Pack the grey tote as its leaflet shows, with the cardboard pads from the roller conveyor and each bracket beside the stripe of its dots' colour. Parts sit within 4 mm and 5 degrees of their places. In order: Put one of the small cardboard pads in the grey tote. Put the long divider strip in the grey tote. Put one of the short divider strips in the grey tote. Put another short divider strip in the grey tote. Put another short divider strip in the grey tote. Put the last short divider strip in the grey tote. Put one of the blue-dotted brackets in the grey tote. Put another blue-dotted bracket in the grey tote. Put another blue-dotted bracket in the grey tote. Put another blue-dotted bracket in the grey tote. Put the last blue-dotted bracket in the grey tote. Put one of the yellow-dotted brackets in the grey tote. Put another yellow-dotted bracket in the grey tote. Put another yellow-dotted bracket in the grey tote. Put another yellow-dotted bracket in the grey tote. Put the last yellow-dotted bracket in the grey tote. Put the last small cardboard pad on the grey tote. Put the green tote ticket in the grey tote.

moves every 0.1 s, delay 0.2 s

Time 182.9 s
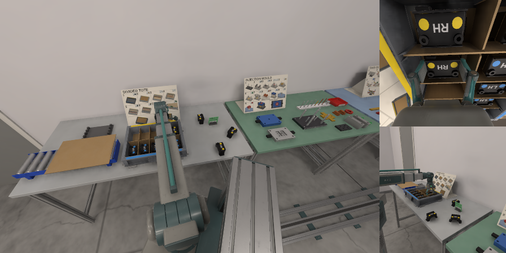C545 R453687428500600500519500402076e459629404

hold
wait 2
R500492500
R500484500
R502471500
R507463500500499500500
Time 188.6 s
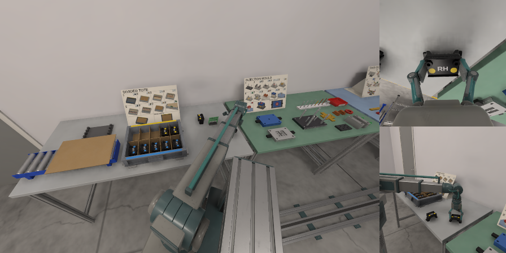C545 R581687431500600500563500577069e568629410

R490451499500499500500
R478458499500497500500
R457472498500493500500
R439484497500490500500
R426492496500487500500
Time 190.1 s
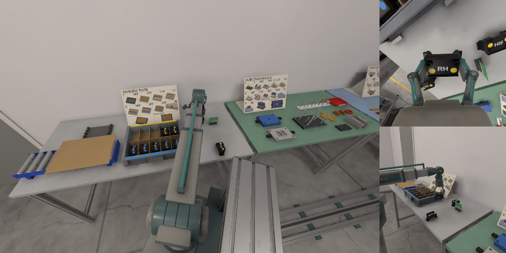C545 R506666428501600500524500597069e503611403

R418501496500486501500
R417502496500486501500
R417503496500486501500
R417503496500485501500
R419503496500486501500
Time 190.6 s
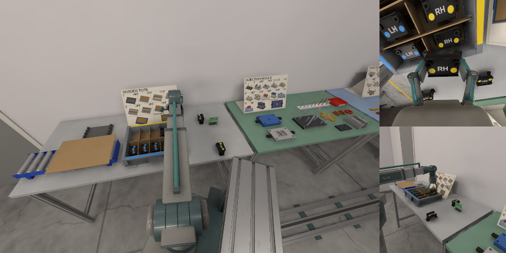C545 R471666427501600500503500600069e474612402

R424503497500487501500
R432503497500488501500
R448502498500491501500
R464501498500494500500
R481500499500497500500
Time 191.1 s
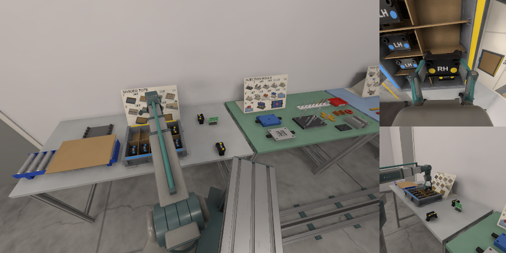C545 R440667425500600500484500599069e448613402

hold
hold
hold
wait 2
R500505500
R500511500
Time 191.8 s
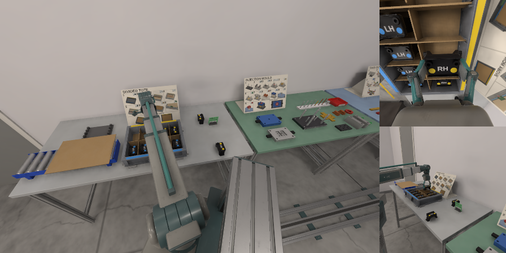C545 R435667425500600500482500598069e444613402

R500522500
R500530500
R500537500
R500538499
R500531499500499501500
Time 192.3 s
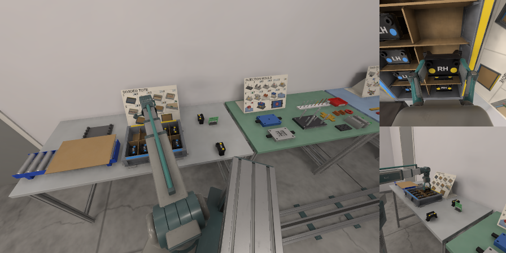C545 R435677425500600500482500598069e444621402

R501522500
R501512500
R500507500500500500515
hold
hold
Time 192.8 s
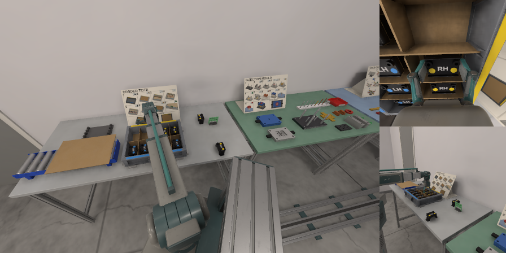C545 R435686425500600500481500598069e444629401

hold
hold
hold
R500493500
R501485500
R503471500
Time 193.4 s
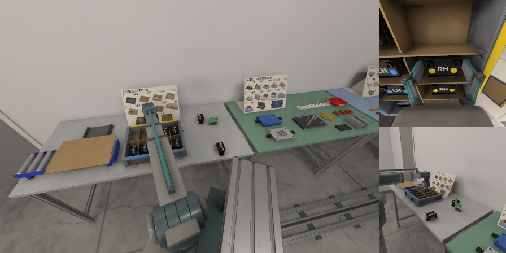C545 R435686425500600500481500598084e444629401

R508463498
R521467495
R538478490
R556491486
R569497483
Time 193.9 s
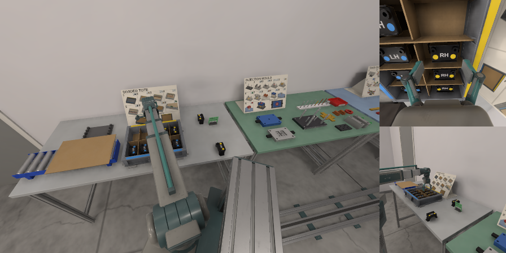C545 R441674424500600500481500598084e449618400

R576501481
R578502480
R578502479
R578502479
R578501480
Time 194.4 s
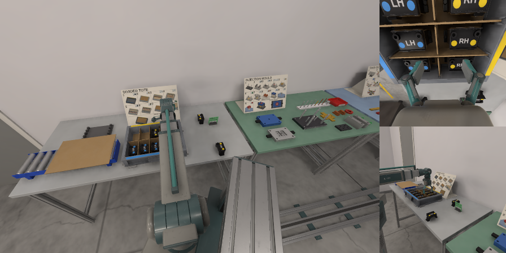C545 R472674416499600500481500598084e476618391

R578501480
R579501481
R579502480
R579502480
R578502480
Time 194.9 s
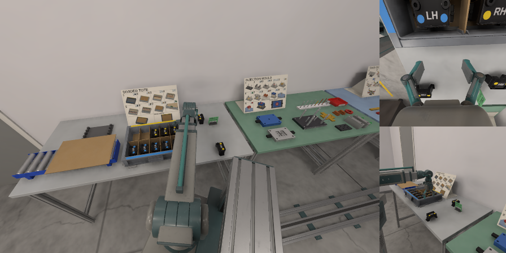C545 R505674407499600500481499598084e503619382

R578502481
R578502481
R574502482
R566501484
R550501488
